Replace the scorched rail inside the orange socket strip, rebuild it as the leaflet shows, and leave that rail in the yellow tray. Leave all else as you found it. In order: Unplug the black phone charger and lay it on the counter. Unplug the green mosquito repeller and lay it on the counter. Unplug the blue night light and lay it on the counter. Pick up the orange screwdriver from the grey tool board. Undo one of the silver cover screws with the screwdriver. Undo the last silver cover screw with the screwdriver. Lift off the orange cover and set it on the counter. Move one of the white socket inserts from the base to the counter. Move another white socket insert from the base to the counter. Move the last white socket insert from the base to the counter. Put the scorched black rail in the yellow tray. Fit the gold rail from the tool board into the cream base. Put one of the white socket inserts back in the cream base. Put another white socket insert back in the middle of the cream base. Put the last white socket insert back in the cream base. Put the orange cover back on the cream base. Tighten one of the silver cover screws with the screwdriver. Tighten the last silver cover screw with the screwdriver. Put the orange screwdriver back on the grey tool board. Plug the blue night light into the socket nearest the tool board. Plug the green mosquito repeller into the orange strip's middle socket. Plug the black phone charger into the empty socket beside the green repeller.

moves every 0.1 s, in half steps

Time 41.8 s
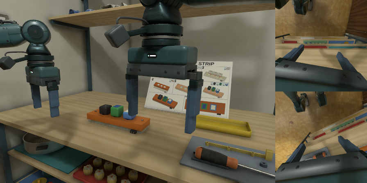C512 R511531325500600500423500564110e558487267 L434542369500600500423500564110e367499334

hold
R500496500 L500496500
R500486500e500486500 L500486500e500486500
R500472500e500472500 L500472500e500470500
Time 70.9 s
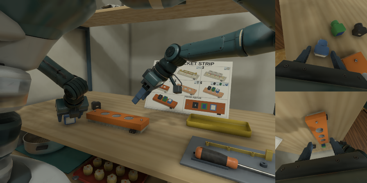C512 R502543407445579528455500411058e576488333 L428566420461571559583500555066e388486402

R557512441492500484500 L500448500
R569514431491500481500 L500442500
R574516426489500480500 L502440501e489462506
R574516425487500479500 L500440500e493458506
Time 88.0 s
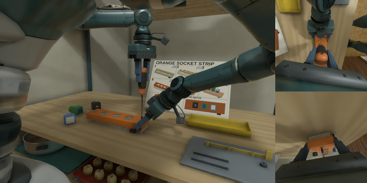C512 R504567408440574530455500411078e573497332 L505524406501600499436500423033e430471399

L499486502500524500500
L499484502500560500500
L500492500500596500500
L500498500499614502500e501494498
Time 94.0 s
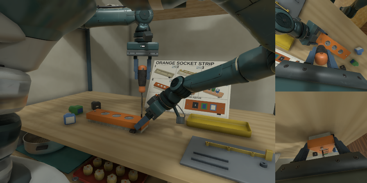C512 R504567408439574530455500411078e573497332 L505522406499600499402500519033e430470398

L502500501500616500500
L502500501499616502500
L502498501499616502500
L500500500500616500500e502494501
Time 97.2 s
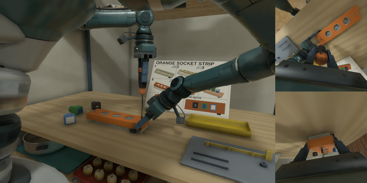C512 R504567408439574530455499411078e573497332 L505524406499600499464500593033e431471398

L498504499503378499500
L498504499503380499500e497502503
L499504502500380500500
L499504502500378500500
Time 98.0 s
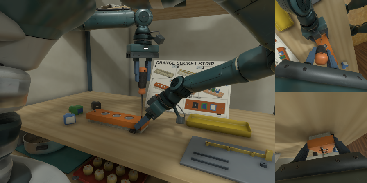C512 R504567408440574530455500411078e573497332 L505524406501600499415500447033e430473398

L500504500500428500500
L500504500500472500500
hold
hold
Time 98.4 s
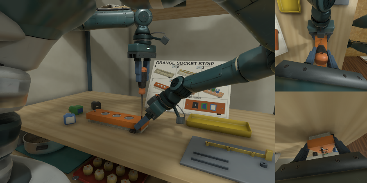C512 R504567408439574530455500411078e573497332 L505524406501600499436500423033e430472399

L500494500500510500500
L500486500500526500500
L500486500500562500500
L500492500500596500500
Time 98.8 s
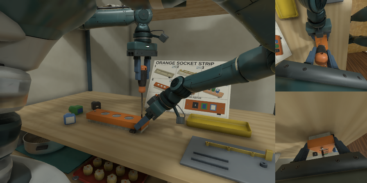C512 R504567408439574530455500411078e573497332 L505522406501600499420500440033e430471399

L500498500500612500500
L501500503499616502500e505490498
L501500503499616502500
L502498501500616500500
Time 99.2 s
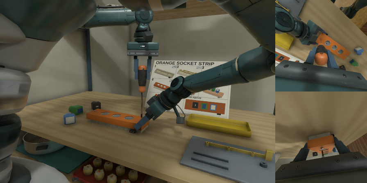C512 R504567408439574530455500411078e573497332 L505522407499600499402500518033e431470398

L501498498500618500500
L500500500500618500500e504494500
L502500501499618502500
L502500501500616500500
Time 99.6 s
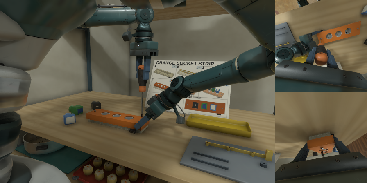C512 R504567408439574530455500411078e573497332 L505522407499600500451500587033e431469398

L501500498500616500500
L501500498500618500500e497492501
L501500498499616502500
L500498500499616502500
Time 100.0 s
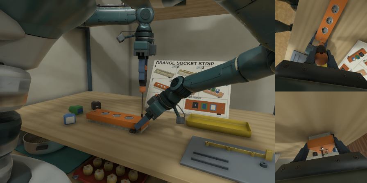C512 R504567408439574530455500411078e573497332 L506522406499600501533500594033e431469398

L500498500500616500500
L501500498500618500500e499496502
L501500498500618500500
L501498498500618500500
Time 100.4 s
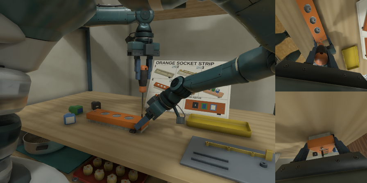C512 R504567408439574530455500411078e573498332 L506522406500600502593500537033e431469398

L498498499497618501500e497496501
L498500499499616502500
L500500500500616500500
L498502499500608500500
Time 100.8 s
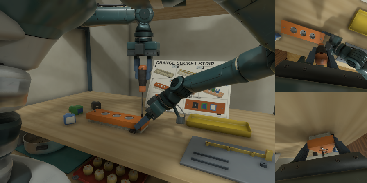C512 R504567408439574530455500411078e573497332 L506522406500600501589500454033e430468399

L498510499500570500500
L500518500500518500500e500504500
L500514500500456500500
L500506500500408500500
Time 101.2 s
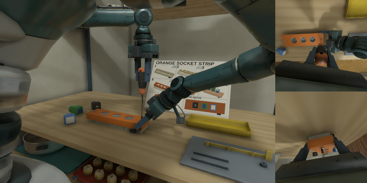C512 R504567408439574530455500411078e573497332 L505524406501600501579500439033e430469399

L502504501500386500500e505502498
L502504501500380500500
L500504500501380498500
L500504500501380498500e500502500
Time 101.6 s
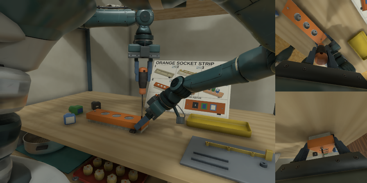C512 R504567408439574530455500411078e573497332 L506524406500600502598500519033e430470398

L502504501501380498500
L502504501500380500500
L501504503500380500500
L499504502501378498500e500506500
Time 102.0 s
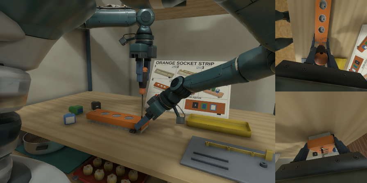C512 R504567408439574530455500411078e573497332 L506524406499600501548500588033e431471398

L500504500501378498500
L499504502501380498500e499500502
L499504502501380498500
L499504502501378498500
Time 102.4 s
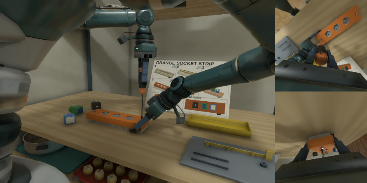C512 R504567408439574530455500411078e573497332 L505524406499600500464500593033e431471398

L500504500501378498500
L500504500500380500500e496504500
L498504499502380501500
L498504499502378501500
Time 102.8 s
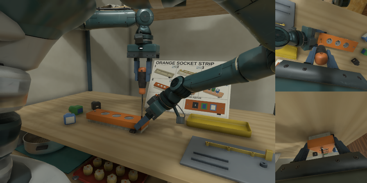C512 R504567408439574530455500411078e573497332 L505524406499600499405500532033e431472398

L498504499500380500500
L498504499500380500500e497506501
L498504499500378500500
L498504499500386500500
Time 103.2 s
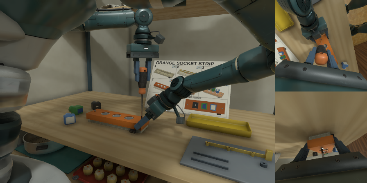C512 R504567408439574530455500411078e573497332 L505524406501600499415500447033e430473398

L500504500500428500500
L500504500500472500500
hold
hold
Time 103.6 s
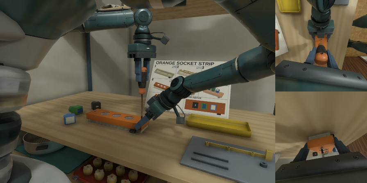C512 R504567408439574530455500411078e573497332 L505524406501600499436500423033e430474398

L500494500500510500500
L500486500500526500500
L500486500500560500500e499482502
L500492500499594502500
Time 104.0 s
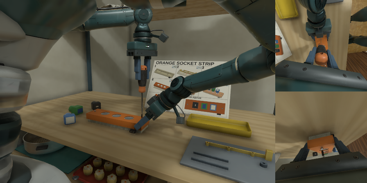C512 R504567408439574530455500411078e573497332 L505522406501600499420500439033e430473399

L499498502499612502500
L502500501500618500500
L501500503500618500500
L502498501500618500500e504488500
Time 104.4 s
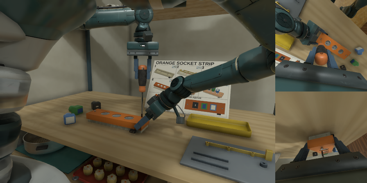C512 R504567408439574530455500411078e573497332 L505522406500600499402500519033e430472398

L500498500499616502500
L500500500499616502500
L503500499498616499500
L503500499498616499500e500492500
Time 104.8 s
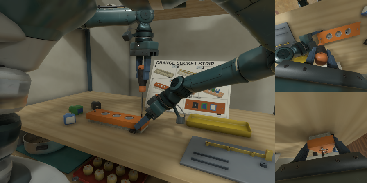C512 R504567408439574530455500411078e573497332 L506522406499600499450500587033e431471398

L500500500500616500500
L500498500500616500500
L501498498500618500500
L501500498500618500500
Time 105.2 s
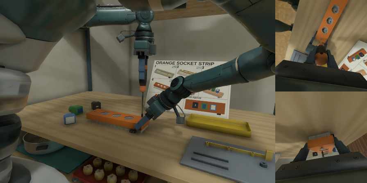C512 R504567408439574530455500411078e573497332 L506522406499600500533500594033e431470398

L500500500500618500500e497492501
L500500500500616500500
L500500500500616500500
L501500498500618500500
